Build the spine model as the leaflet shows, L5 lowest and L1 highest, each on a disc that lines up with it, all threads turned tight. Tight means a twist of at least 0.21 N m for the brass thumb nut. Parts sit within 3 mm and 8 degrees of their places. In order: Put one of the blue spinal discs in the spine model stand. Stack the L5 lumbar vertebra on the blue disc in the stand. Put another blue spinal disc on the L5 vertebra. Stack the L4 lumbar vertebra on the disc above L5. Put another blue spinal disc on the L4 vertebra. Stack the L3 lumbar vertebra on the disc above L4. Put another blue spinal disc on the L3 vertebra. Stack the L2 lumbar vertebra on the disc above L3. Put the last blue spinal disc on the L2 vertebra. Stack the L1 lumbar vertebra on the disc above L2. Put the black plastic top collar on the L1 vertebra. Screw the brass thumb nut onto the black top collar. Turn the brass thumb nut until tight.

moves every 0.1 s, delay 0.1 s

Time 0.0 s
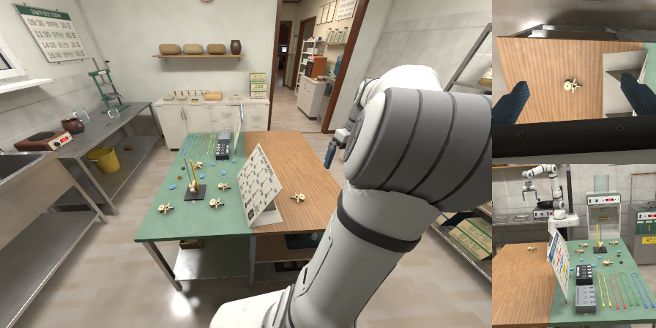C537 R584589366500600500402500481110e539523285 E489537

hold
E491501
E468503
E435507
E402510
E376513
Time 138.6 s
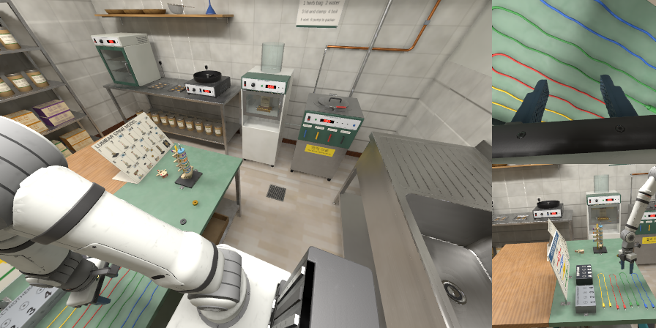C543 R388671282500600500523500403062e434532281 E432543

B488500418
R501500500 B487499409
R500500501 B486498398
B484499387
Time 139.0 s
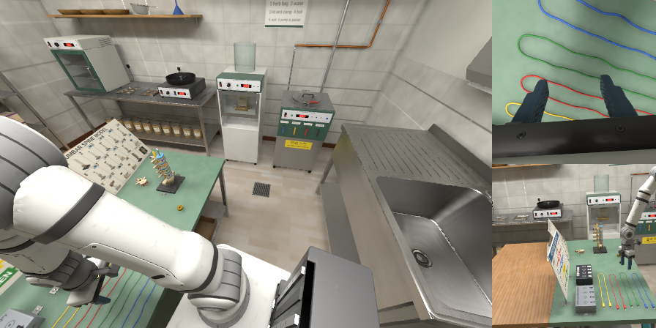C543 R388671282500600500523500403062e434532281 E432543

R501499500500501500500 B484497381
B485495377
B484496370
B483497366
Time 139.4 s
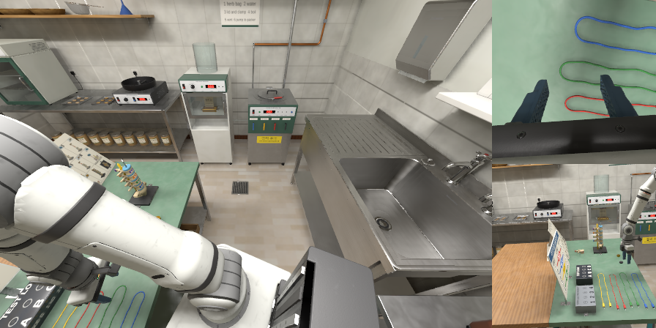C543 R389672282500600500522500402062e435532281 E432543

B485493371
B487492374
B487494373
B490491382
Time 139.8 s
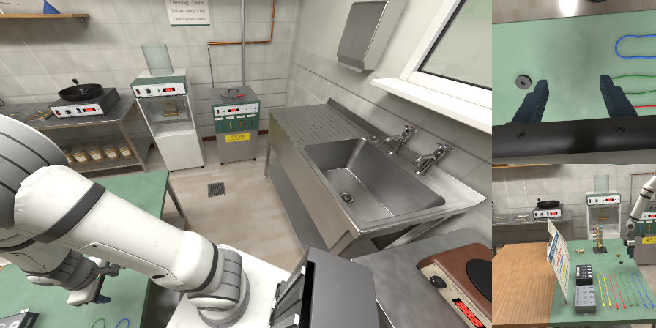C543 R389672282500600500522500402062e434532279 E432543

B492490395
B490494409
R502499495 B492491422
R500500499 B495488442
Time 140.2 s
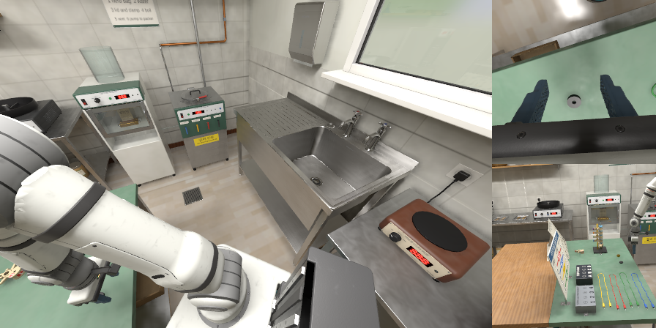C543 R388671283500600500522500402062e434532283 E432543

B495489454
R500500497500499500500 B497488466
B503487474
B510487472
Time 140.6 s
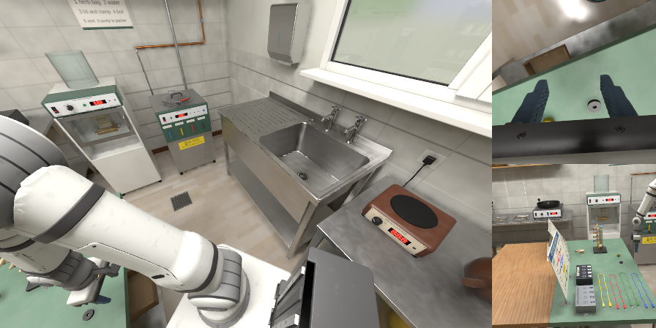C543 R388671283500600500523500403062e433532281 E432543

B518487469
B527487467
B534487460
B539488451
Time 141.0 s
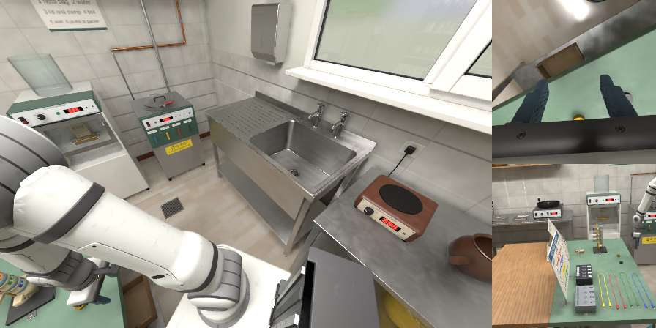C543 R388671282500600500523500403062e433532281 E432543

B543487440
B547486434
R500500501 B548485426
B547485424
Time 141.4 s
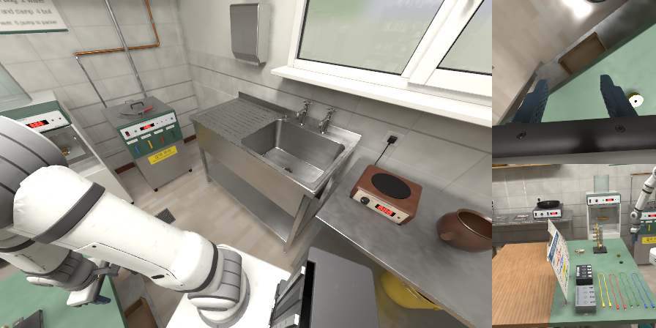C543 R389672282500600500523500403062e431532283 E432543

B545483428
B542480439
B535480444
B529477456
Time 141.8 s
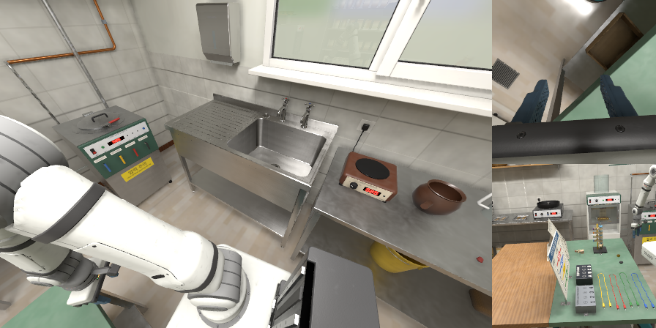C543 R389672282500600500523499403062e433532282 E432543

B522475475
B513474488
B505472500
R501499498
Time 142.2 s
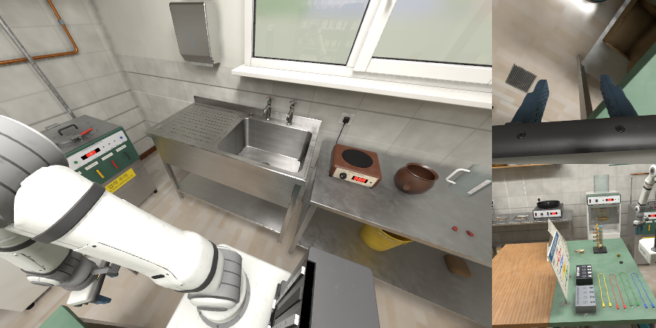C543 R389672282500600499523499403062e434532280 E432543

hold
hold
hold
hold
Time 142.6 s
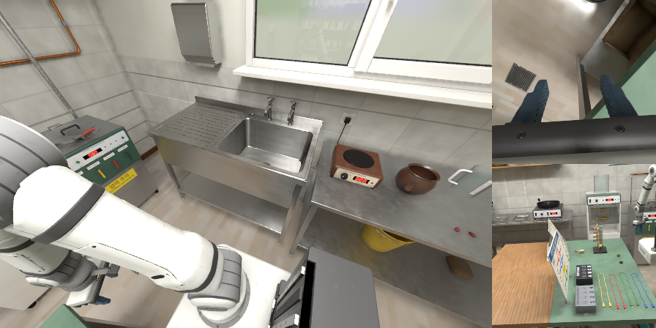C543 R388671282500600500523500403062e434532281 E432543

hold
hold
hold
B500500500 E503501
E517503
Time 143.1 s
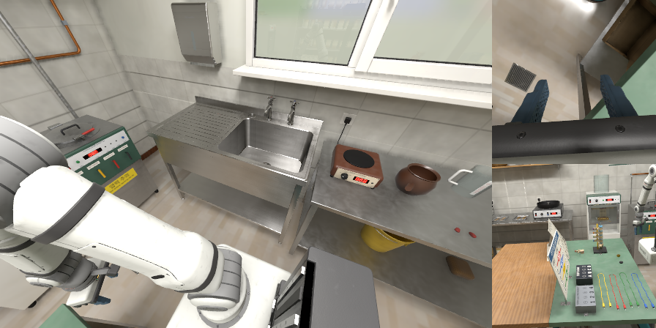C543 R389672282500600500523500403062e434532280 E432543

E539506
E567509
E595513
E620517
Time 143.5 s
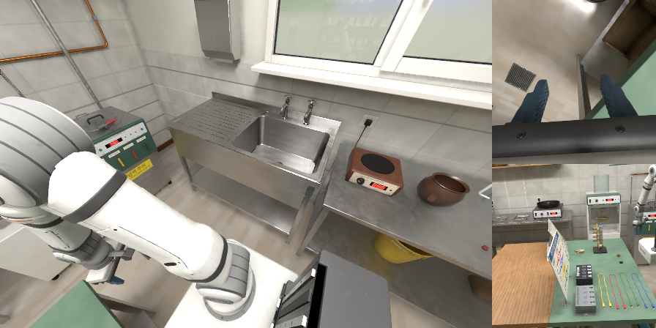C544 R399671301500600500505500400062e444532292 E442544

E642520
E658522
E670524
E675525
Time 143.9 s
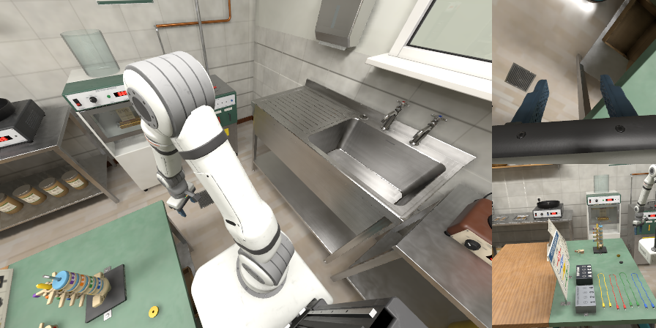C549 R447670342500600500455500410062e481530312 E472548

E675525
E668524
E656522
E638519
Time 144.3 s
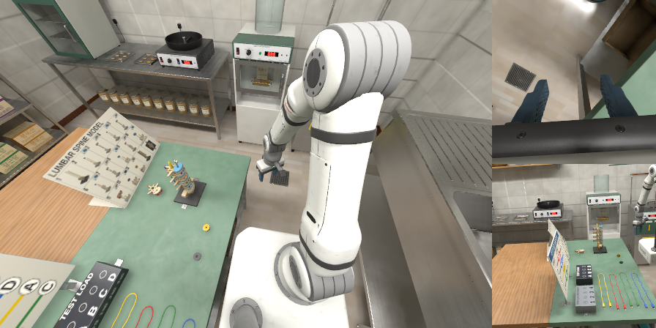C555 R537668350500600500406500465062e541528305 E515554

E616516
E589512
E560509
hold
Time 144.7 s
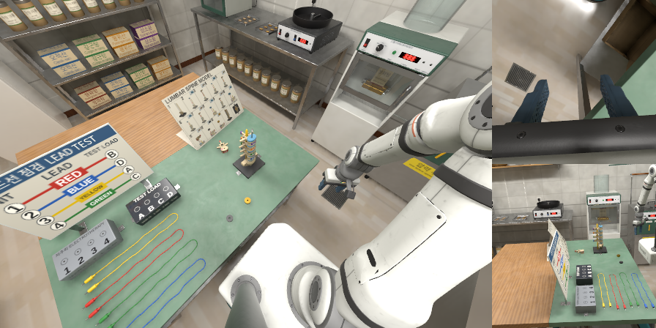C559 R595666312500600500402500521062e574527272 E548559

hold
hold
hold
hold
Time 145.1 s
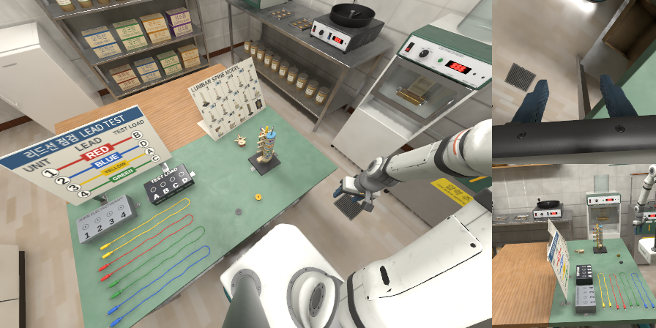C560 R600666305500600500404500529062e577527266 E552560

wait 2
R491498503
R480495506
R466492509
R457490512501499500500
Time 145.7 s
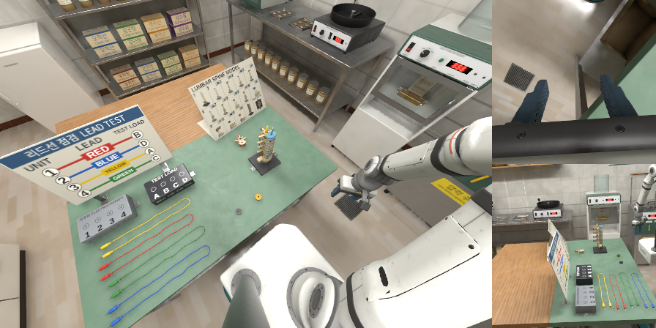C560 R596665306500600500404500529062e574526266 E552560

R449490514501498500500
R445489516500498500500
R442489517500498500500
R442490517500497501500
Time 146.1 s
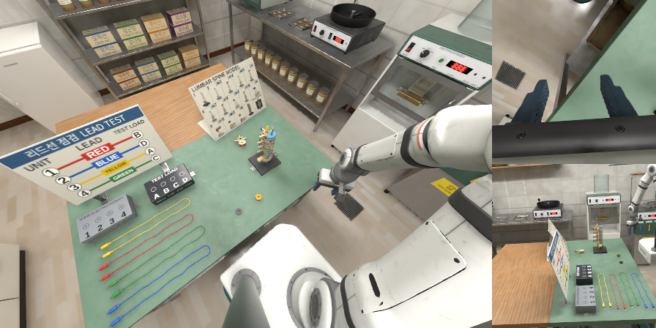C560 R576661312501600500404501527062e562523266 E552560

R442491517500497501500
R443491518500497501500
R442492518500496501500
R442493518500496501500
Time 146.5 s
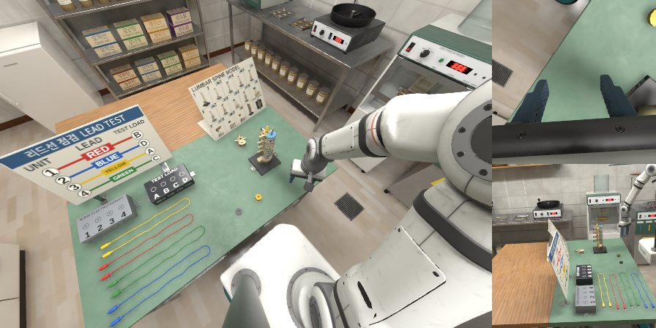C560 R552657319501600500403501523062e551522266 E552560

R443495520500495501500
R443496522500494501500
R444497523500494501500
R444498525500494501500
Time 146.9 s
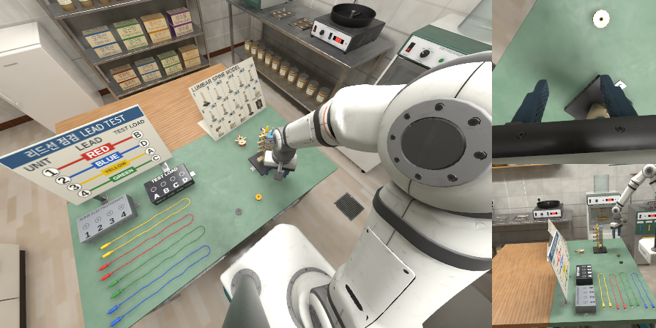C560 R528655327501600500401501516062e540525270 E552560

R446501528500493501500
R448503531499492501500
R452507535499491501500
R457510539500490501500
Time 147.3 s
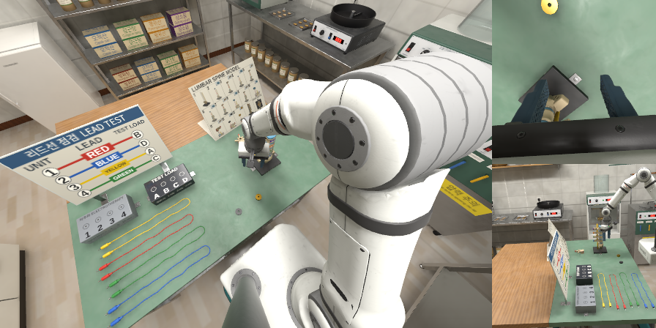C560 R505655339500600499400501506062e529531278 E552560

R465515544500489500500
R473519548500489500500
R485523552500489501500
R495525554500489501500
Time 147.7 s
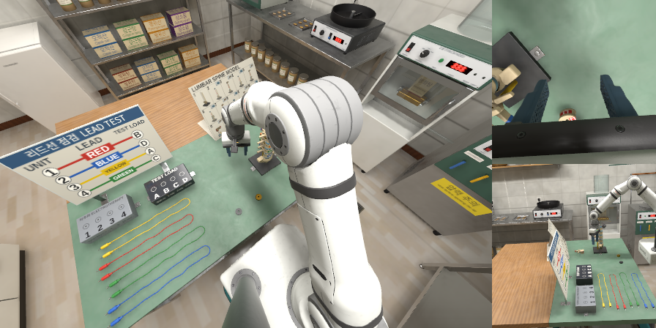C560 R490660357501600498401501490062e520545291 E552560

R506526554501490500500
R512527552501492500500
R517525547501493501500
R519523540502494501500
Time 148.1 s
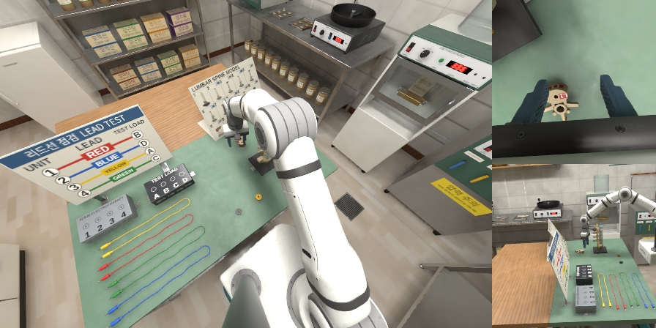C560 R490671379501600498403500476062e519565306 E552560

R516518530502496500500
R511513520
R506506510
R503502503
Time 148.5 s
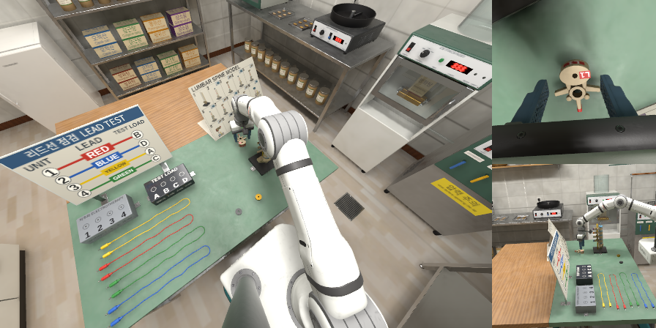C560 R496679393500600499405500470062e522578314 E552560

hold
hold
hold
hold
hold
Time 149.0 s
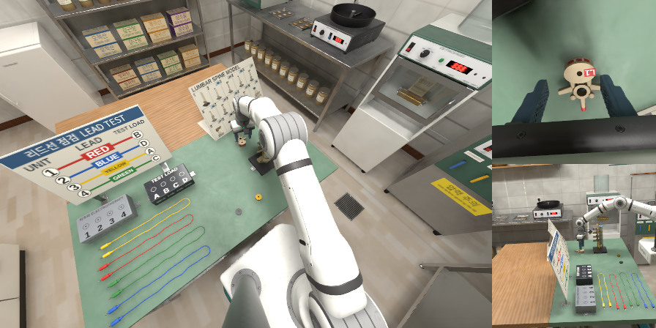C560 R497679393500600500405500470062e522579315 E552560

R501499500
hold
hold
hold
R498508498500498500500
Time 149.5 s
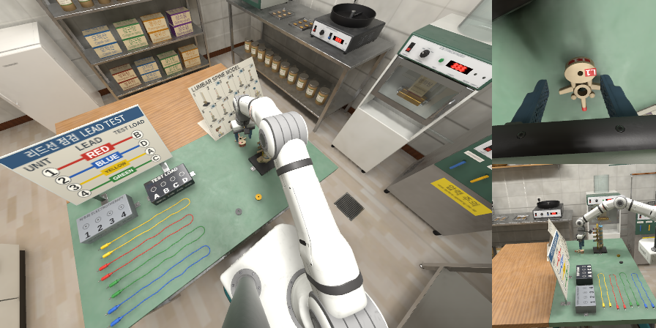C560 R497679393500600500405500470062e522579315 E552560

R496517496
R496522496500498500500
R497521497500498500500
R498518497
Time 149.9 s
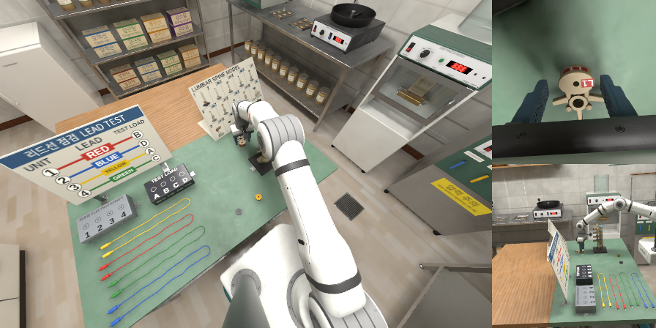C560 R496686392500600500406500467062e521582315 E552560

R499512499
R500506500
hold
hold
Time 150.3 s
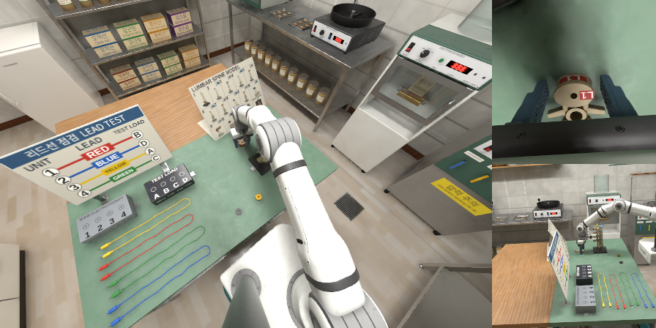C560 R495691392500600500406500467062e520585316 E552560

R500499500500500500460
R500499500500500500460
R500500500500500500460
R500500500500500500460
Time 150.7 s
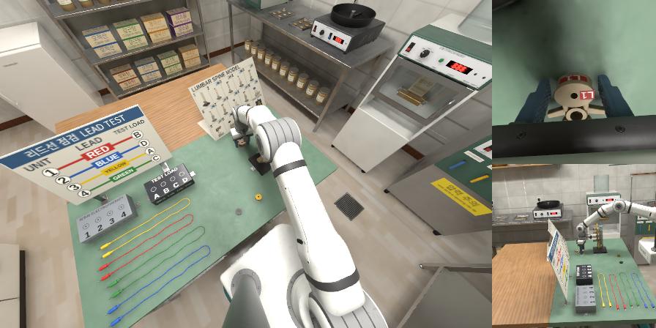C560 R495691392500600500406500467047e520585316 E552560

R500500500500500500460
R500499500500500500490
R500498499500500500490
R499493498500501500490
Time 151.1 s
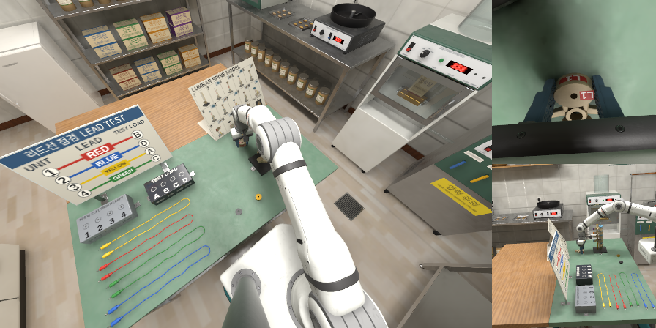C560 R495690392500600500406500467043e520585316 E552560

R497487496500502500500
R491484489500506500500
R484484481500511500500
R476484472500515500500
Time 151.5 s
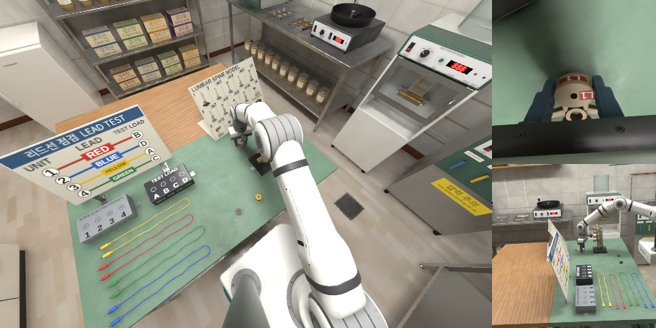C560 R493686388500600500404500473043e519580314 E552560

R470485466500518500500
R468493465500520500500
R469504467500519501500
R474514473500517501500
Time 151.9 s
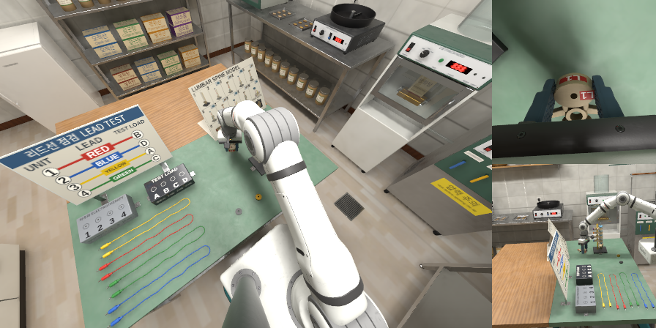C560 R480681375501600500400501500043e513570307 E552560

R481517480500514500500
R489516488499508500500
R495514495499504500500
R498510499
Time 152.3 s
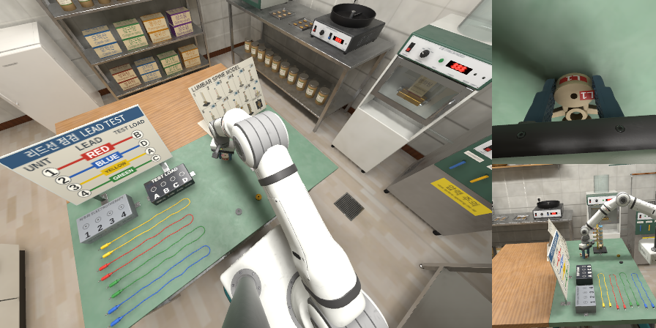C560 R473688367500600500401500516043e508570305 E552560

R499506500
hold
R500501499
hold
